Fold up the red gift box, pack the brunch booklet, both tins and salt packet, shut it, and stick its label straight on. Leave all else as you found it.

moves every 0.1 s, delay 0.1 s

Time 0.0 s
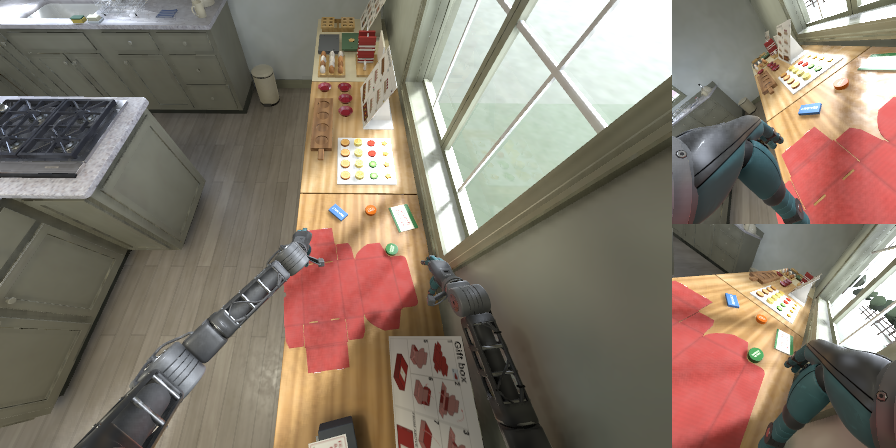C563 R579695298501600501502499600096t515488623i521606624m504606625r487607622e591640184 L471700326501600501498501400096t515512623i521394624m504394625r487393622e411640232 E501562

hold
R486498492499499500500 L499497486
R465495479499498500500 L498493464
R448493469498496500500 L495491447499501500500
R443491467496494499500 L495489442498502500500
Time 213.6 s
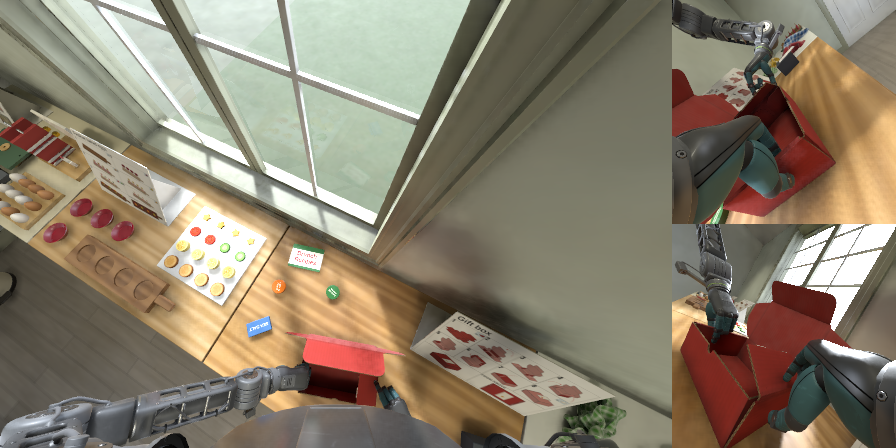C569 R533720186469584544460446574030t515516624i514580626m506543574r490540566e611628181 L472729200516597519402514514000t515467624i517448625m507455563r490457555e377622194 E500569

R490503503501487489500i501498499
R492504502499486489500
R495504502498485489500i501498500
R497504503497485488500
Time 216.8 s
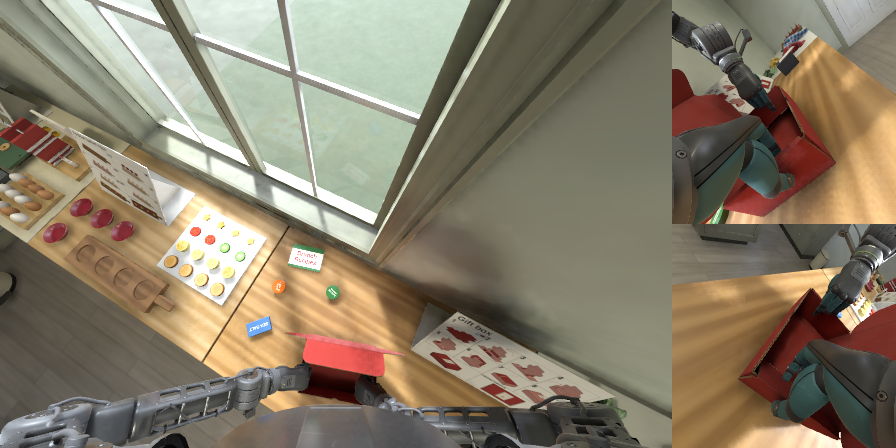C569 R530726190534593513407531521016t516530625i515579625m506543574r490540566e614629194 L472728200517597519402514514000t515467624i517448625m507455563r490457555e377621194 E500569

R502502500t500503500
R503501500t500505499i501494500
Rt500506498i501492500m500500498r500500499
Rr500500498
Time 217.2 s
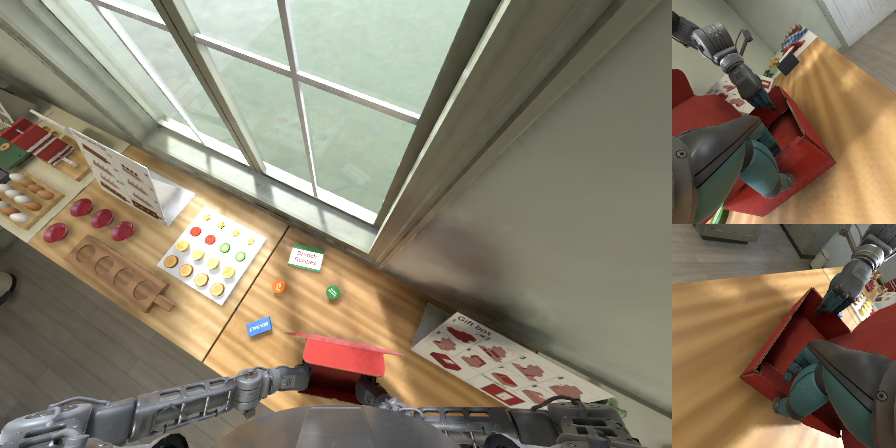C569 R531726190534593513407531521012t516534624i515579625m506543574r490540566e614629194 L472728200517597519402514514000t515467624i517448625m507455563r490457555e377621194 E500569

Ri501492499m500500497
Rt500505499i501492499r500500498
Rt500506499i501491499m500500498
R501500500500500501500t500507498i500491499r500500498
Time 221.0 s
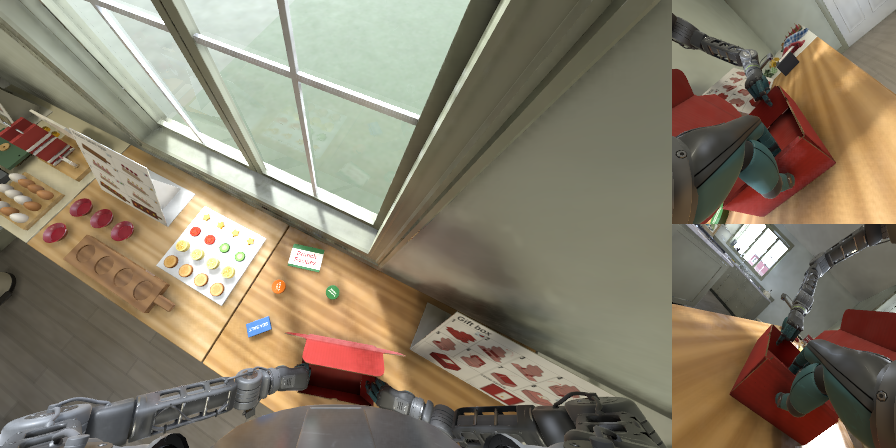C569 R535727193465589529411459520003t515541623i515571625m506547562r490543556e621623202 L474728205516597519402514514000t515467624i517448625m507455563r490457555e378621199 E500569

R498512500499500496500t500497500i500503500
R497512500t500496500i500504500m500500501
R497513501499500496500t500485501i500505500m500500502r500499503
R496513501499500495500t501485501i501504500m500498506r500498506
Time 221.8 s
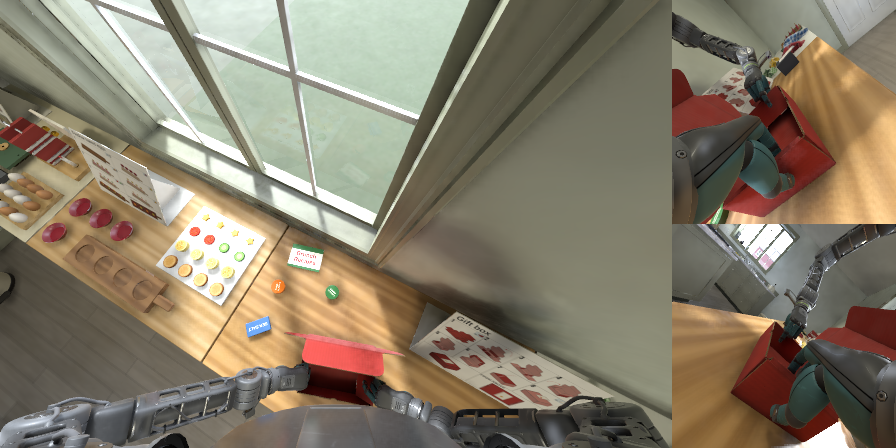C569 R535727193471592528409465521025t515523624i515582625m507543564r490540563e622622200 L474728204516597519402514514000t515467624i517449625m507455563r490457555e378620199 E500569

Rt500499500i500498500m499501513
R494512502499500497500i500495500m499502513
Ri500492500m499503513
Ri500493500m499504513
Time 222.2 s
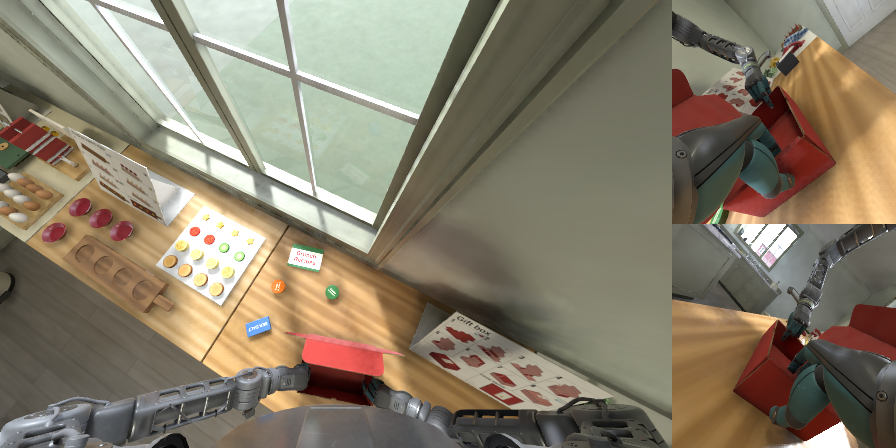C569 R535727193473593527408468520024t515521624i515580625m506540570r490540566e622622199 L474728205516597519402514514000t515467624i517449625m507455563r490457555e378620199 E500569

Rt500499500i500499500m499506513
Rt500503500m500504505
R492511503499500496500m500503503
R492511503499500495500m500503502
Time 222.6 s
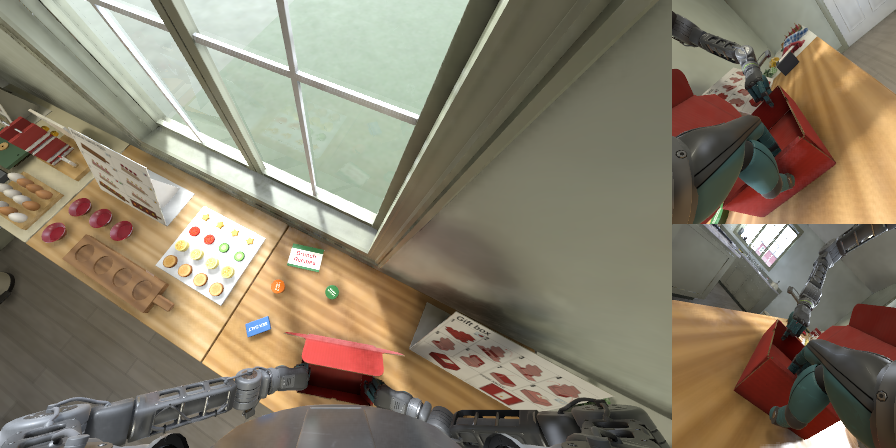C569 R535727193474593527408468521022t515521624i515576625m506541572r490540566e622622199 L474728205516597519402514514000t515467624i517449625m507455563r490457555e378620199 E500569

R493510503t500503500
R494509502499500496500t500503500
R494508502499500495500t500503500
Rt500503500
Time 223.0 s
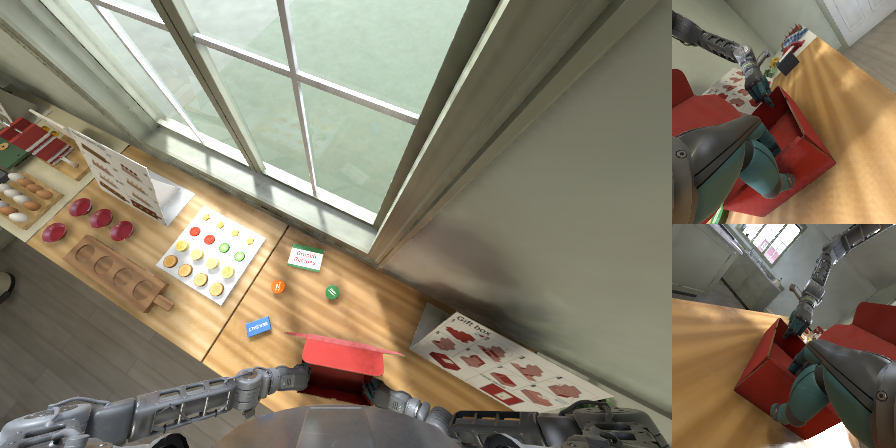C569 R535728193477594526407471521019t515525624i515576625m506542568r490540566e622621198 L474728205516597519402514514000t515467624i517449625m507455563r490457555e378620199 E500569

R495508502499499496500t500503500
R495508502499500496500t500503500
R495508502499500496500t500501500i500497500
Rt501511497i501486498m500501504r500500498
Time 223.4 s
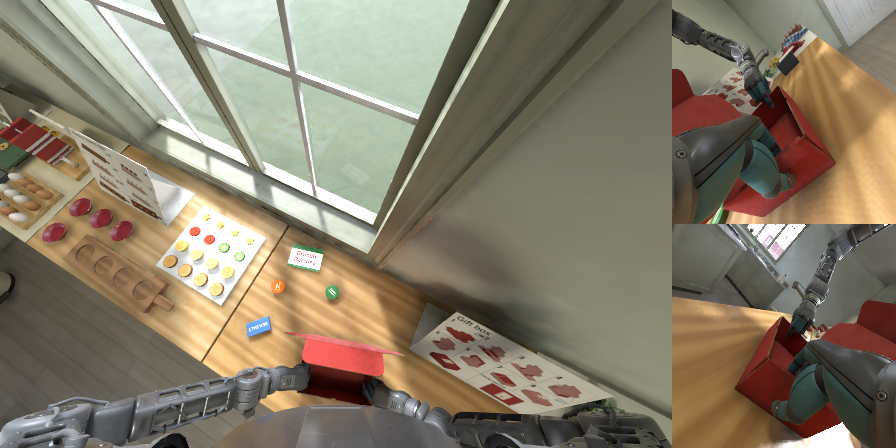C569 R535727193481595526405475521015t515529624i515576625m507542568r490540566e623620197 L474728205516597519402514514000t515467624i517449625m507455563r490457555e378620199 E500569

Rt502523492i503474494m500501502r500500497
R495508502t503529487i504470489m500502499r500500497
Rt502521490m500502499r500500497
Rt502523489i504473489m500501499r500500497
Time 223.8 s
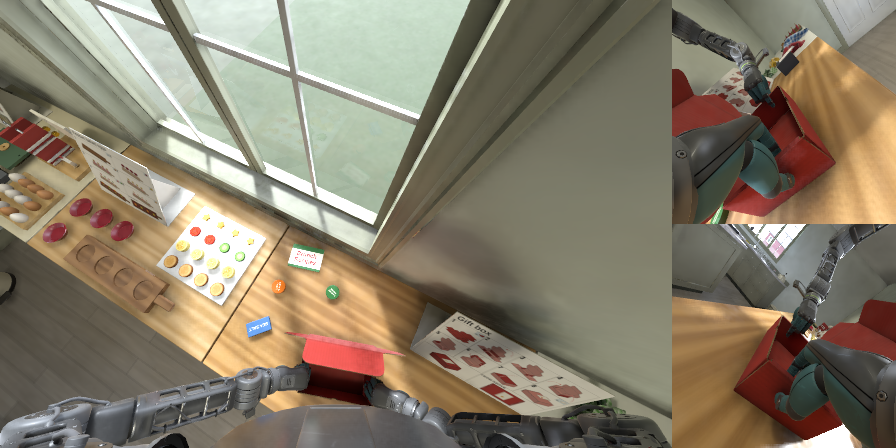C569 R534728193481595525405476521000t516540621i516566624m507543565r490540563e623621197 L474728205516597519402514514000t515467624i517449625m507455563r490457555e378621199 E500569

R499504501t502518493i504479493m500501499
R500499501t501513495i502484495r500501497
R499497501t500508498i500491498m500500499
R498496501t499503499i499498500r500501497
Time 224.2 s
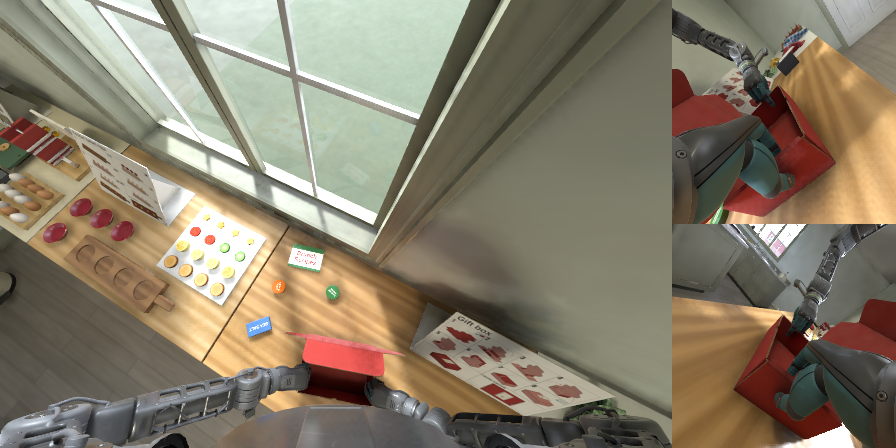C569 R532728189483595525405477521000t517540622i517562623m507545563r490541560e621621192 L472729200517597519402514514000t515467624i517448625m507455563r490457555e376621194 E500569

R499496500t499500500i500504501
R499497501500501501500t499499500i500506501r500501498
Rt499501501i500502501m500500502r500501500 Lt504480493i503518492
R500500501501500501500t500501501m500499503r500500502
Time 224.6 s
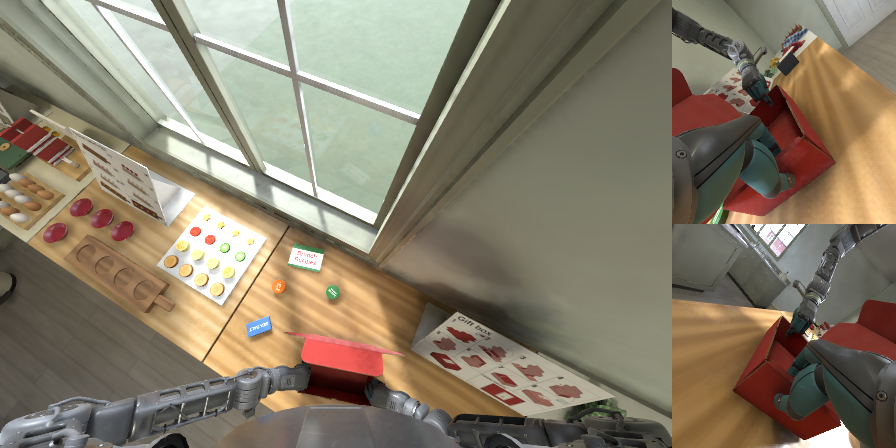C569 R532726189483595525405477521003t516537623i516565624m507545563r490542557e622620192 L472729200517597519402514514000t515467624i517448625m507455562r490457555e376621194 E500569

R500500500t500501500i500499500m499499504r500499503
R500500501500500500500m499499504r500499504 Li502519490
Rt499501500i499500500m500500504
Rt499500500m500500504r500499503
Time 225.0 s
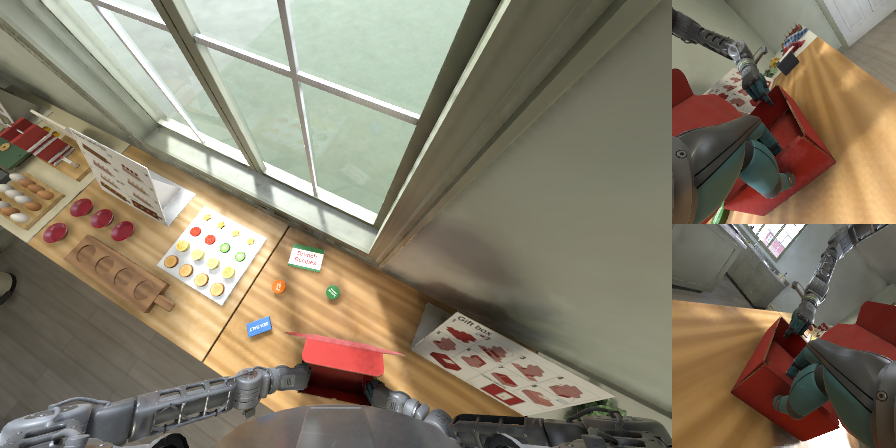C569 R532726189482595525405476521005t516535624i516567625m506544567r490541560e622620192 L472729200517597519402514514000t516466623i518448625m507455563r490457555e376621194 E500569

Rt500508498i501494499
R500500500500500501500t502519493i503482495m500501500r500500501
Rt503530486i505472489m500500497r500501498
R500501499500500501500t503530485i504473488r500500497
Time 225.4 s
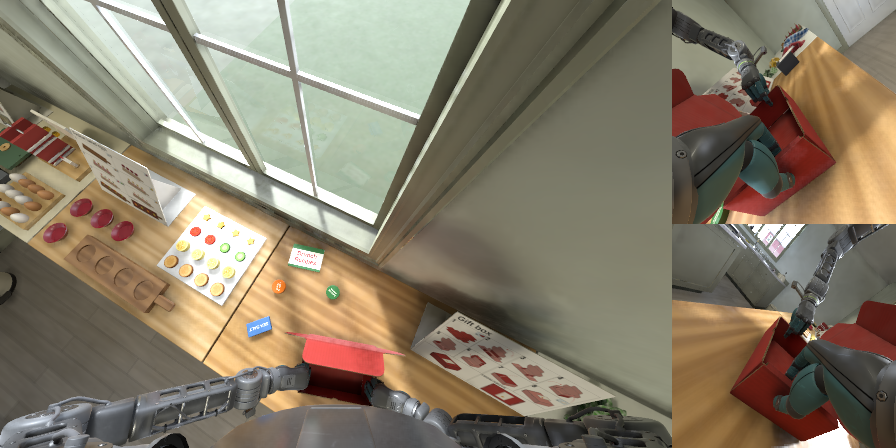C569 R532726189481595525405476521000t516540623i517560624m506544570r490541562e622620192 L472729200516597519402514514000t515467623i517448625m507455562r490457555e376621194 E500569

Rt503528485m500500497r500500497
R498500498500500502500t502527486m500500497r500501497
R498500499m500500497r500501497
Rm500500497
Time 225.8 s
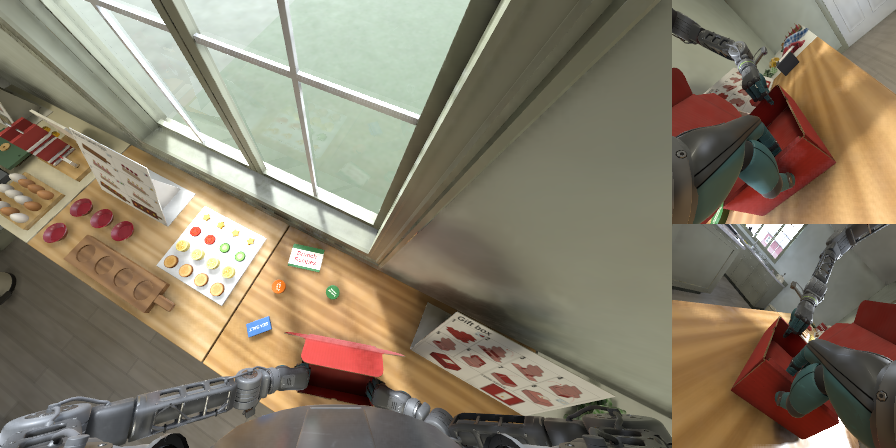C569 R532726189480595525406475521000t516542622i519559624m506544566r490541559e622620193 L472729200516597519402514514000t515467623i517448625m507455562r490457555e376621194 E500569

R498500500501499501500t504527486m500501498r500501498
hold
R498500500500500501500
hold
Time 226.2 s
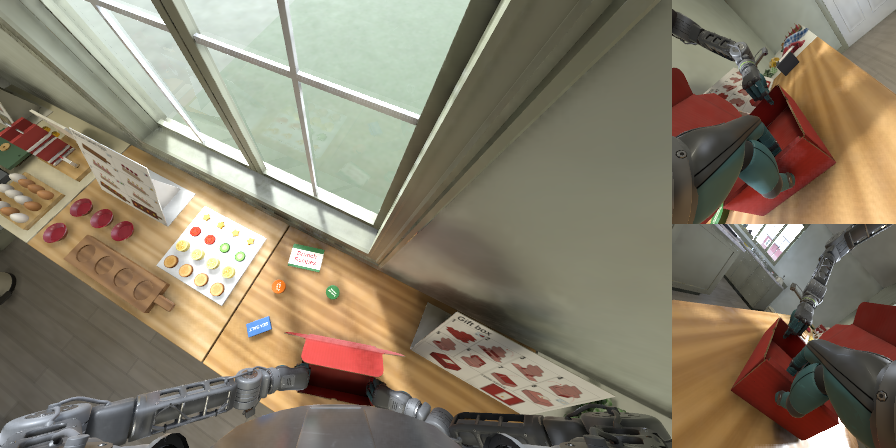C569 R532727189479594526406473521000t516542622i519560624m506544563r490543556e622620193 L472729200516597519402514514000t515467623i517448625m507455562r490457555e376621194 E500569

hold
R498504499500500499500t504524488i501479491
R498507499499500497500t504521490i501482492
R498508500499500496500t504519492i501485494
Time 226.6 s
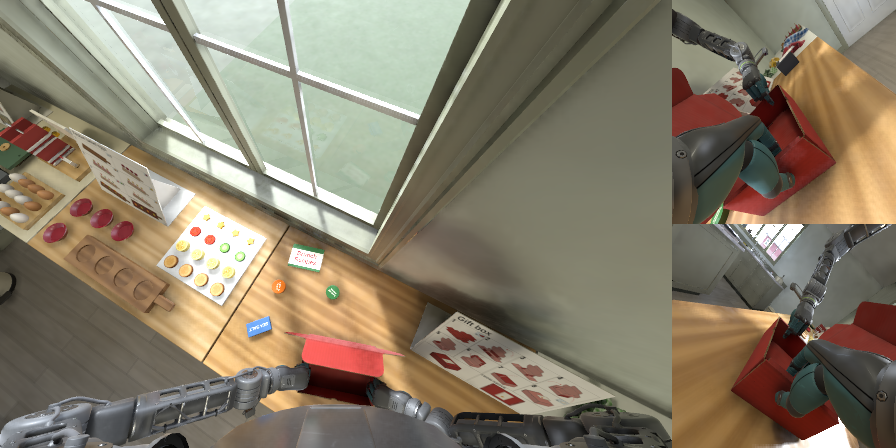C569 R532727189480594526406474521000t516542622i518560624m506545563r490543556e622621193 L472729200516597519402514514000t515467623i517448625m507455562r490457555e376621194 E500569

R498509500499500496500t505517493i502486495
R498511500499500495500t502514494
R498513501499500494500t502513495i502486495
R498514501499500494500i502486495 Li503518492
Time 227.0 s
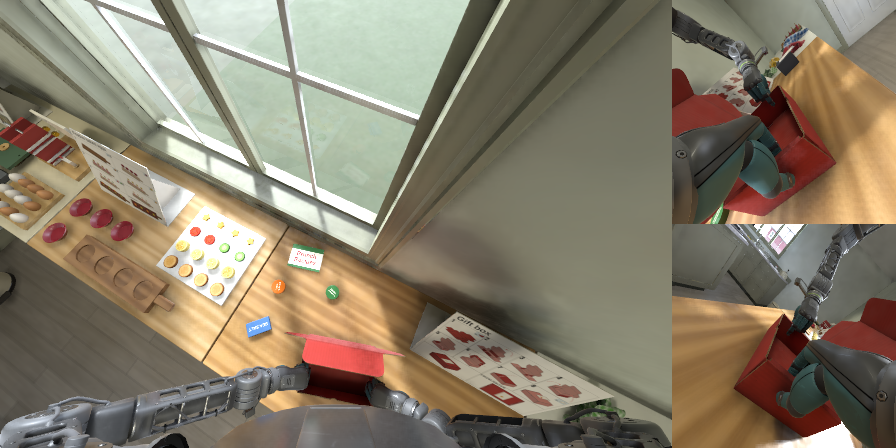C569 R534727193485596525405480522000t515543622i516561624m507545563r490543556e623620195 L474728205516597519402514514000t515467624i517448625m507455562r490457555e378621199 E500569

R499515501499500495500t503512496
R499516500499499496500i502488496m500500501
R500515500
hold
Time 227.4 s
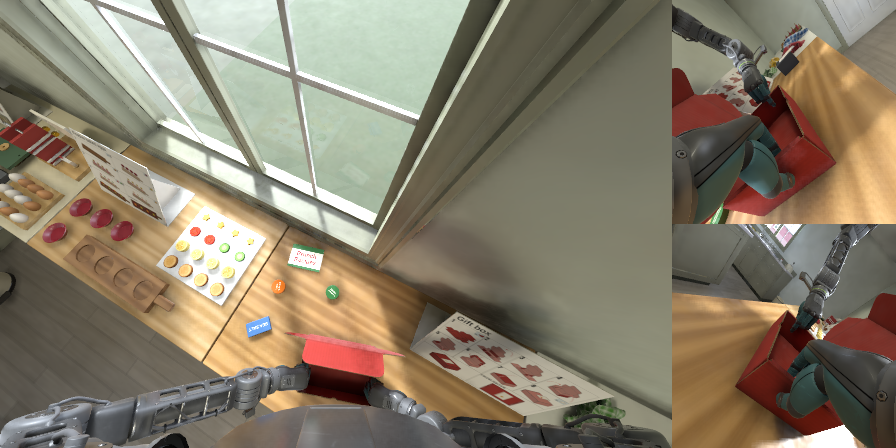C569 R534728193490597524403485522000t514541622i517559624m507546560r490543556e622620193 L474728205516597519402514514000t515467624i517448625m507455562r490457555e378621199 E500569

Rt503513495i501489496
Rt502510496i500492497 Lt503485495i503514494
R501511500t501503499i500497499m500500501 L498504501t501495499i501505499
R501507499t500499500i501501500 L498502501500499500500t500501500i499499500
R502504499t500497500i501503500 L498501501500498500500t500503500i498497500
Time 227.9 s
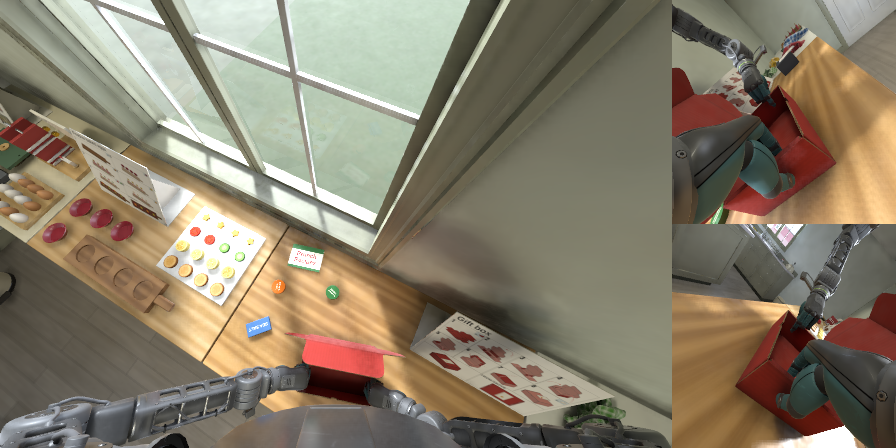C569 R534728193491597523403485521000t514540622i517560624m507546560r490543556e623620193 L474728205516597519402514514001t515467624i519448625m507455562r490457555e378621199 E500569

R502501499t500497500i500504500 L498500501t500505500i499496499
R501498499 L498498501t500510500i498486499m500500502r500502504
R500497500t500495501i500502501m500499502r500500501 L498496500t500506500i498484499m500501509r500503506
R499496500500501500500t500493501i499500501m500499504r500499503 L500495500t500501500i499490500m500501506r500502508
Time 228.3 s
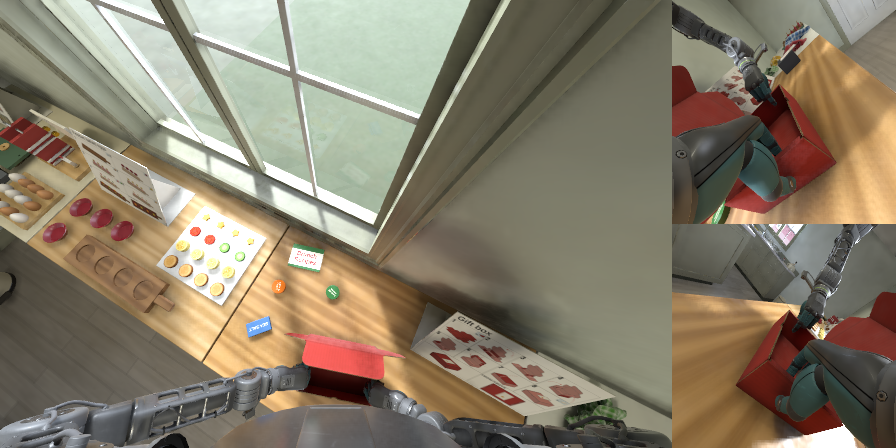C569 R532728189492597523403486521003t514537622i517564624m507546561r490543556e621620188 L471728201516597519402514512010t515473624i516441625m507455564r490457556e376621193 E500569

R499495500t501493501i499500501m500499506r500499505 L500496500t500498501i500498501m500503505
Rt501494501i499501501m500499506r500499505 Lm500501504r500500504
Ri499502501m499500506r500499505
Ri499502500r500499505
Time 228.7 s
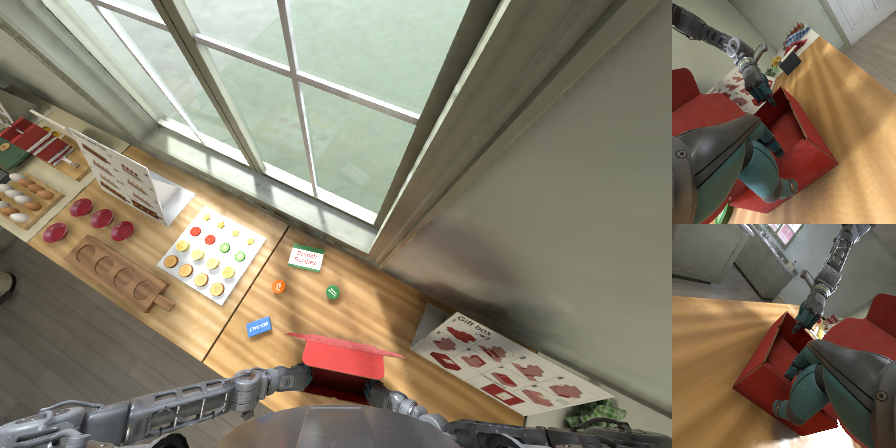C569 R532726189492597523403486522010t514529624i516565625m507544567r490542561e622619188 L471726200516597519402514512015t515474625i515431625m507458571r490460564e375620193 E500569

Rm500501503 Li500501500m499499501r500500501
Rt500499500m500500502
Rm500500502
R499501500m500500502
Rm500500502
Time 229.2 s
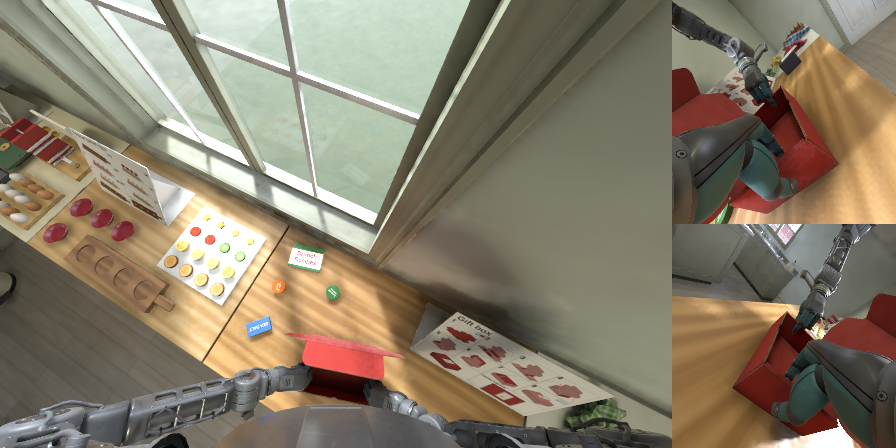C569 R532726189492597523403486522014t515527624i515567625m506544572r490541566e622619188 L471726200516597519402514512015t515474625i515432626m506457574r490460566e375620193 E500569

hold
Rm500499501
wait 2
Rt501494500i500505500 Lt500505500i500495500
hold
Rt500496500
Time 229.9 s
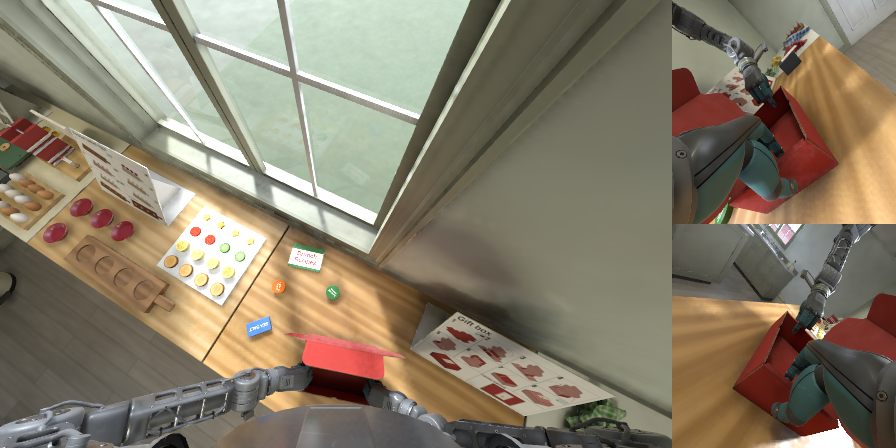C569 R532727189492597523403486522015t515525624i515568625m506543574r490541566e622619188 L471726200516597519402514512016t515475625i515431626m506457574r490460566e375620193 E500569

hold
hold
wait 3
R500498500500500499500 L501492500500499503500
R499494501499500498500 L502478500501499507500
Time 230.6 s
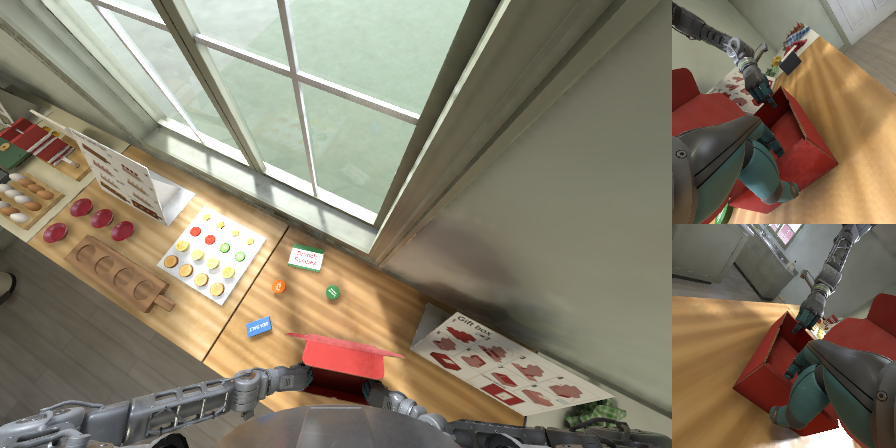C569 R532727189492597523403486522021t515521624i515572625m506543574r490541566e622620188 L471726200516597519402514512022t515479625i515427626m506457574r490460566e375620193 E500569

R499490501499500497500 L501467500501499509500
R499489502499500497500 L499462501500497508500
R499489501499500497500 L492459504498492505500
R499489501500500497500 L480456510497485501500
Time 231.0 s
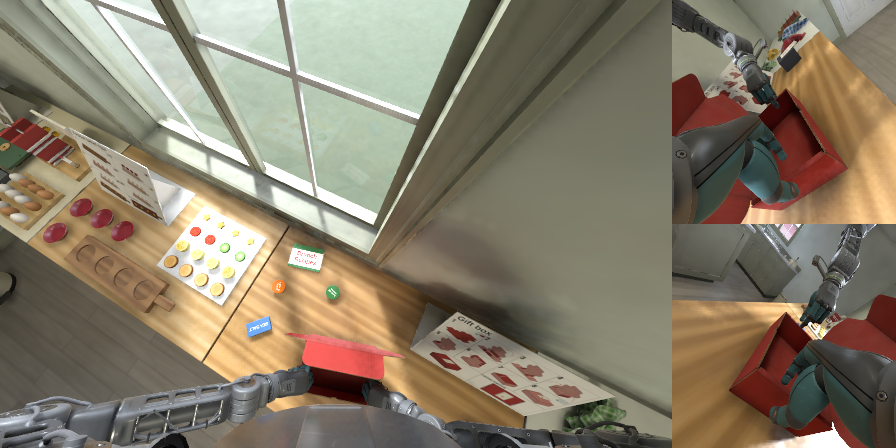C569 R532723189495597522403490522021t515521624i515572625m506543574r490541566e623618187 L471714201505598520400503509022t515479625i515427626m506457574r490460566e371615196 E500569

R499489500500500497500 L468458520497481498500
R500489500499500497500 L459465530497479497500
R502489501499500497500 L459474540497479497500
R501490501500500497500 L462483548497479497500
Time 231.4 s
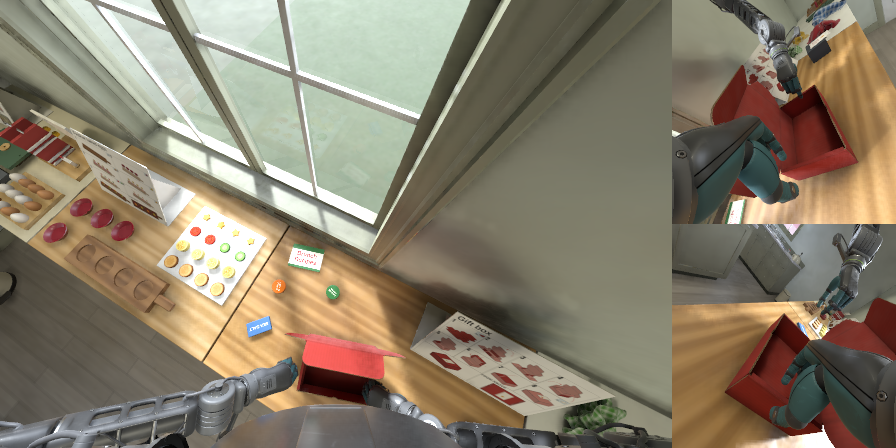C569 R532718189500598521403495522021t515521624i515572625m506543574r490541566e625615188 L458696209501599516402503483022t515479625i515427626m506457574r490460566e361596195 E500569

R503490500500500497500 L471492556497479497500
R505490499499500498500 L482500561497479497500
R509490499 L496507563497478497500
R511490498500500499500 L507513563497478497500e510535506
